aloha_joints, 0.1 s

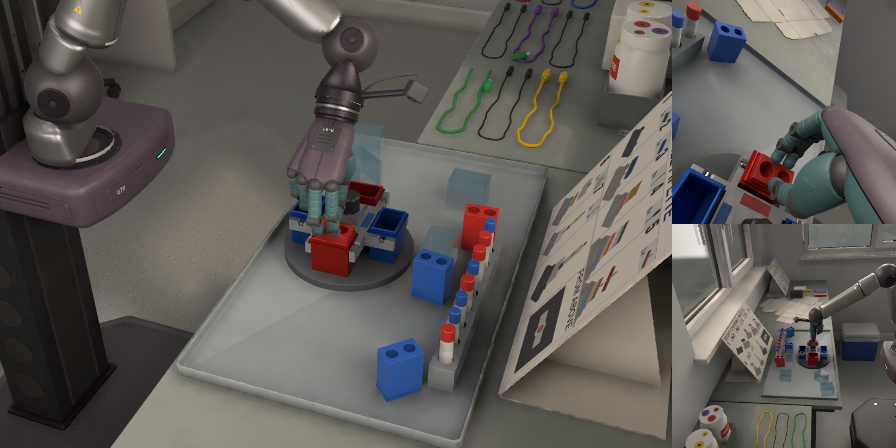R joints -18 28 -16 97 -34 63 111, 525 -71 96, 1 0 -100, 0 -100 0, 14, tips 14 32 123, 23 60 124, 6 63 124, -10 42 59, -22 41 54. Torso joints 548. Base. Camera 882 -968 778, -30 76 -58, 93 36 -1
[-0.309, 0.481, -0.283, 1.688, -0.586, 1.096, 1.935, 0.15, 0.014, 0.032, 0.123, 0.023, 0.060, 0.124, 0.006, 0.063, 0.124, -0.010, 0.042, 0.059, -0.022, 0.041, 0.054, 0.548, 0.000, 0.000, 0.000]

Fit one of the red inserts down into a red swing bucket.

[-0.311, 0.474, -0.282, 1.679, -0.581, 1.117, 1.919, 0.00, 0.016, 0.047, 0.119, 0.022, 0.055, 0.123, 0.006, 0.057, 0.123, -0.011, 0.042, 0.059, -0.021, 0.041, 0.054, 0.547, 0.000, 0.000, 0.000]
